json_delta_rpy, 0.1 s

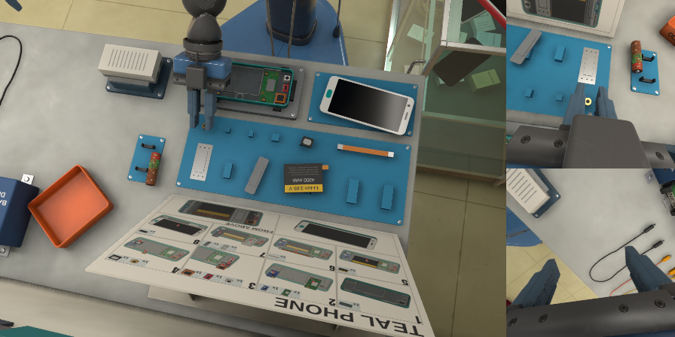R 521 -272 1046, 8 5 -100, 97 -25 7, 94. L 497 83 882, 71 17 -68, 23 -97 0, 19. Base. Camera 698 357 1620, -20 -19 -96, -41 91 -9

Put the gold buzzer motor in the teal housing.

{"left": {"position": {"x": -0.4, "y": 0.6, "z": -2.3}, "rotation": {"roll": -0.4, "pitch": -0.4, "yaw": -0.5}}}
